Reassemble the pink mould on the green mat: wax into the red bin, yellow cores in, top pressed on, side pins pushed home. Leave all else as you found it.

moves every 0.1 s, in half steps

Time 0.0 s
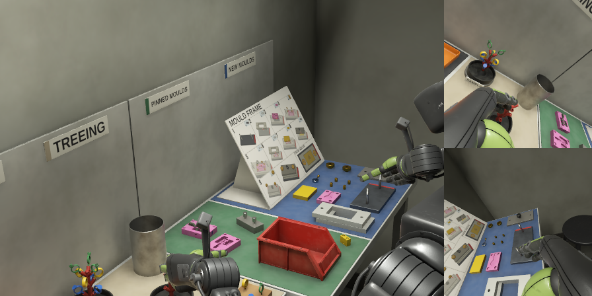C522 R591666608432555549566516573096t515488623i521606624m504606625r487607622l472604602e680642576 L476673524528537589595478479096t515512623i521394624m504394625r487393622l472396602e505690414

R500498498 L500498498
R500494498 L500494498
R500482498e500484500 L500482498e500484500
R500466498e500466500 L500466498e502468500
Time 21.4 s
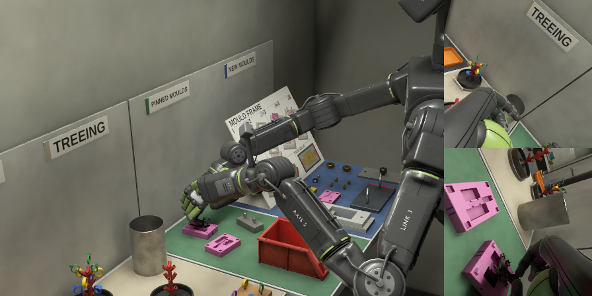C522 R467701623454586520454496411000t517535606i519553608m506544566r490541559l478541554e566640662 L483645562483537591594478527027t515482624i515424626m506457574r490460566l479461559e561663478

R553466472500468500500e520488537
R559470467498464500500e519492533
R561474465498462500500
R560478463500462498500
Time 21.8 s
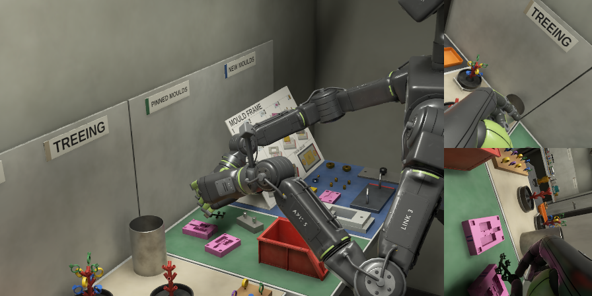C522 R477696617450586509475495403000t517535606i519553608m506544567r490541560l478540554e571638670 L483645562483537591594478527027t515482624i515424626m506457574r490460566l479461559e561663478

R558478463500460498500t501504499i501496499
R559478465498460500500t501504498m500500499r500501499l501501499
R559480465498462500500i501496498m500500498
R559482465500462500500r500501498l501501498
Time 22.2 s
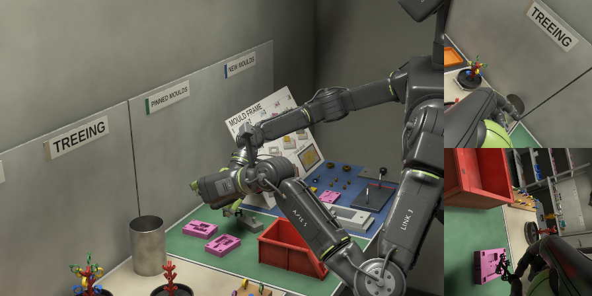C522 R491691608450586493507496400000t518535606i519553608m506544567r490542559l478541554e574639674 L483646562483537591594478527027t515482624i515424626m506457574r490460566l479461559e561663478

R558482463500462498500i500496498e502498504
R559482465500462498500m500501499l500500499e500496502
R557484466500462500500e498498498
R557484466498462500500t500504498e496500496
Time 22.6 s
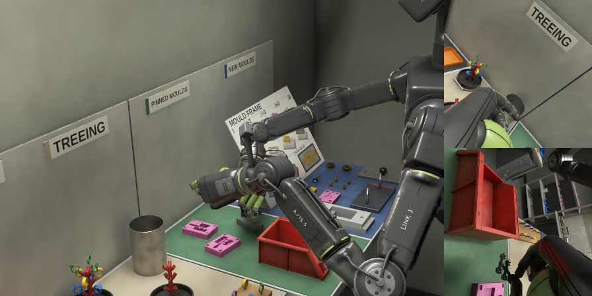C522 R504688599454586479535496406000t518535606i519553608m506545565r490542558l478541552e575638674 L483645562483537591594478527027t515482624i515424626m506457574r490460566l479461559e561663478

R558486463498462498500t500503499i501498499m500500501r500500501l500500501
R556484464500462500500m500499502
R556484464500462500500r500499502l501499502
R557486466500462500500m500499502
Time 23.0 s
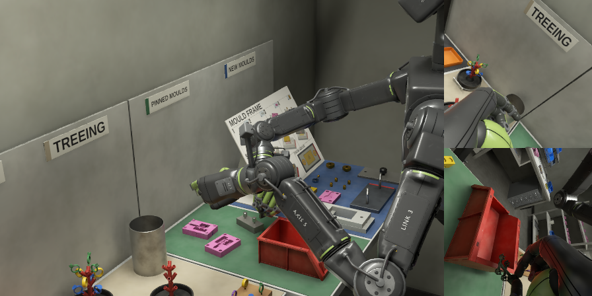C522 R516685591462586467559496420000t518535606i520553608m506544566r490542559l478541553e574639673 L483645562483537591594478527027t515482624i515424626m506457574r490460566l479461559e561663478

R556488464500462498500
R557490466500462498500e483496481
R556492464500462500500e483496481
R555494466500464500500e483500477
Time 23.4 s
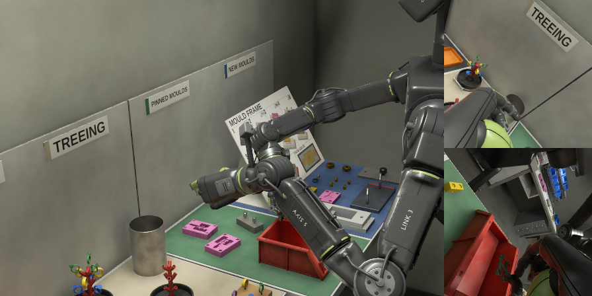C522 R528683583473586458580496440000t518535606i520553608m506543568r490541560l479540554e571638669 L483645562483537591594478527027t515482624i515424626m506457574r490460566l479461559e561663478

R553498468500466500500e485504475
R547502472498470500500e487506475
R535506478500478500500
R521506487500486498500
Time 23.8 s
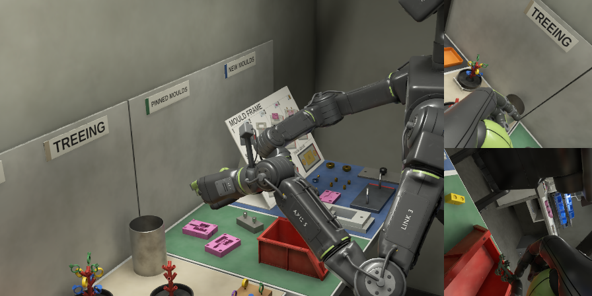C522 R538684577482586453591495458000t518535606i520553608m506543568r490541560l479540554e568639665 L483645562483537591594478527027t515482624i515424626m506457574r490460566l479461559e561663478

R512502495
R504500500500498500500
R502498502
hold
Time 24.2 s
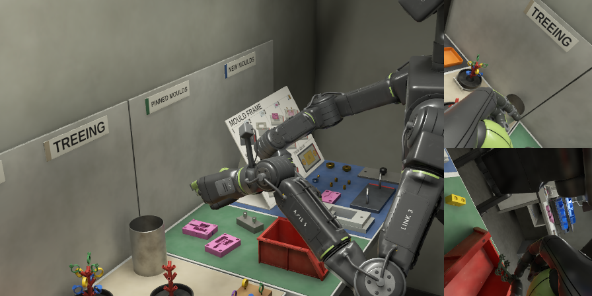C522 R539684576484586452592495461000t518535606i520553608m506543568r490541560l479540554e568640663 L483646562483537591594478527027t515482624i515424626m506457574r490460566l479461559e561663478

R502500502
R498506500500504500500
R496514498500506500500
R494530496500508500500
